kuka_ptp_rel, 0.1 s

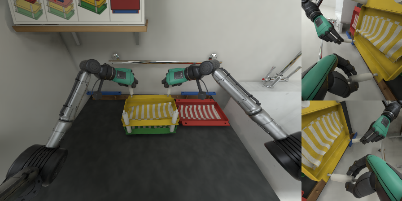R joints 59 37 -39 96 69 -62 -67, 634 -107 188, 65 1 -76, 0 100 1, 15, tips 15 31 124, 24 61 126, 6 62 125, -10 43 56, -22 41 51. L joints 49 21 -18 97 55 -78 -75, 632 114 188, 64 0 -77, 0 100 -1, 15, tips 15 -30 124, 23 -61 125, 6 -60 126, -10 -43 56, -22 -42 51. Torso joints 199. Base. Head 0 33. Camera 168 0 510, 73 0 -69, 0 -100 0

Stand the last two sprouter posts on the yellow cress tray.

R: PTP_REL {A1 0.00, A2 -0.11, A3 0.03, A4 -0.23, A5 0.34, A6 -0.18, A7 0.08}
R: GRIP(0.2)
L: PTP_REL {A1 -0.03, A2 0.14, A3 -0.26, A4 0.27, A5 -0.25, A6 -0.36, A7 0.29}
L: GRIP(0.2)
